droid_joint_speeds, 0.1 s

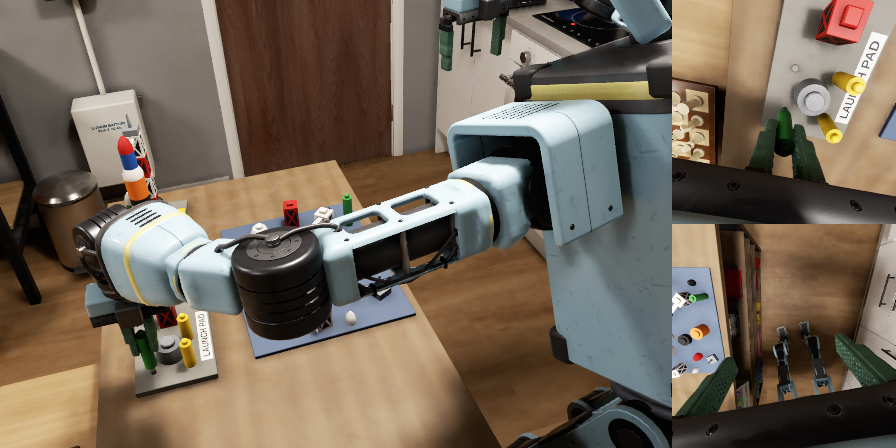R joints 121 8 -68 87 101 -114 83, 432 2 344, 0 0 -100, 0 -100 0, 110. L joints -1 89 12 71 92 -81 -35, 345 719 80, -1 1 -100, -27 -96 -1, 18. Torso joints 459. Base. Camera -395 772 768, 71 -39 -58, -52 -85 -6

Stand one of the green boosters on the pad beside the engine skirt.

[0.00, 0.00, 0.00, 0.00, 0.00, 0.00, 0.00, 0.00, -0.16, 0.11, -0.10, -0.02, 0.19, 0.21, -0.02, 1.00, 0.000, 0.000, 0.000, 0.00]
